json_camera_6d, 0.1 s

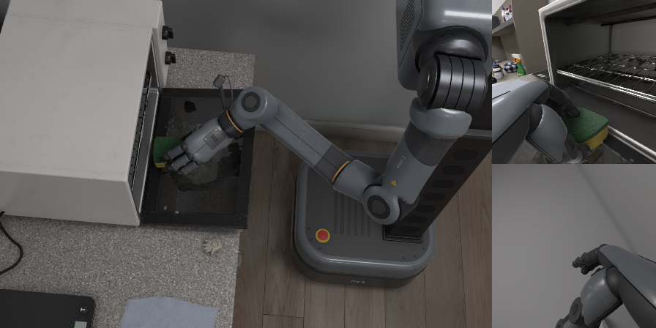R -75 -500 1268, -64 73 -23, -71 -68 -18, 96, tips 17 -13 122, 29 106 124, 6 107 125, -18 107 121. L -158 -32 1540, -62 21 76, 49 -65 58, 44, tips 17 -15 124, 26 -74 125, 6 -78 125, -15 -71 121. Camera 2312, 4 -43 -90
{"right": {"position": [-0.075, -0.500, 1.268], "rotation": [0.284, -0.047, -0.958, -0.710, -0.681, -0.177], "gripper": 0.096, "thumb": [0.017, -0.013, 0.122], "index": [0.029, 0.106, 0.124], "middle": [0.006, 0.107, 0.125], "ring": [-0.018, 0.107, 0.121]}, "left": {"position": [-0.158, -0.032, 1.540], "rotation": [-0.612, -0.731, -0.302, 0.492, -0.651, 0.578], "gripper": 0.044, "thumb": [0.017, -0.015, 0.124], "index": [0.026, -0.074, 0.125], "middle": [0.006, -0.078, 0.125], "ring": [-0.015, -0.071, 0.121]}}

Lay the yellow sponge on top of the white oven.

{"right": {"position": [-0.075, -0.500, 1.268], "rotation": [0.283, -0.046, -0.958, -0.710, -0.681, -0.177], "gripper": 0.096, "thumb": [0.017, -0.013, 0.122], "index": [0.029, 0.106, 0.124], "middle": [0.006, 0.107, 0.125], "ring": [-0.018, 0.107, 0.121]}, "left": {"position": [-0.160, -0.015, 1.534], "rotation": [-0.613, -0.730, -0.301, 0.491, -0.651, 0.579], "gripper": 0.029, "thumb": [0.017, -0.022, 0.123], "index": [0.026, -0.073, 0.124], "middle": [0.006, -0.073, 0.124], "ring": [-0.015, -0.070, 0.121]}}
